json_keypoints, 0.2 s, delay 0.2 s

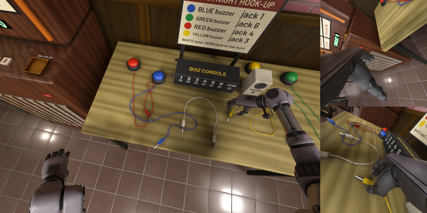R 419 -487 44, -11 13 -98, 75 66 0, 36, tips 15 21 124, 23 72 125, 5 73 125, -11 40 66, -27 37 59. L 330 377 131, 4 40 -92, -100 7 -2, 96, tips 15 12 123, 26 -105 124, 5 -106 125, -16 -106 122, -40 -102 103. Base. Camera 217 -14 819, 39 -9 -92, -24 -97 0
{"right": {"points": [433.1, -502.7, 162.1, 398.1, -505.4, 43.9, 440.6, -468.2, 44.0], "thumb": [15.0, 21.2, 124.4], "index": [22.8, 72.5, 125.3], "middle": [5.0, 72.8, 125.4], "ring": [-11.3, 40.1, 65.9], "little": [-27.0, 37.4, 59.5]}, "left": {"points": [324.4, 329.5, 241.4, 271.7, 381.1, 130.4, 387.4, 373.6, 132.5], "thumb": [15.0, 12.0, 123.1], "index": [25.9, -105.4, 124.4], "middle": [5.0, -106.2, 125.3], "ring": [-16.1, -106.3, 121.7], "little": [-39.7, -102.0, 103.2]}, "base": [0.0, 0.0, 0.000]}

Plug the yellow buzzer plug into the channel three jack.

{"right": {"points": [435.0, -498.6, 139.0, 404.6, -497.3, 20.8, 437.9, -468.2, 20.8], "thumb": [15.1, 28.0, 124.4], "index": [22.6, 65.6, 125.3], "middle": [5.0, 65.8, 125.4], "ring": [-11.2, 40.1, 65.2], "little": [-26.8, 37.4, 58.7]}, "left": {"points": [324.4, 329.5, 241.4, 271.6, 381.1, 130.4, 387.3, 373.6, 132.5]}}
